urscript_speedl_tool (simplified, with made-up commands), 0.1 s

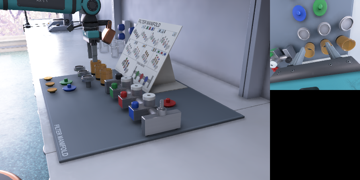R -195 261 1136, 0 100 0, -39 1 92, 70. Base. Camera 391, -1 35 94, 100 2 0

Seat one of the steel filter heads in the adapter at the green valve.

speedl(in_tool([0.064, 0.229, 0.054, 0.00, 0.00, 0.00]), a=5)
rq_move(93)
set_base([0.000, 0.000, 0.00])
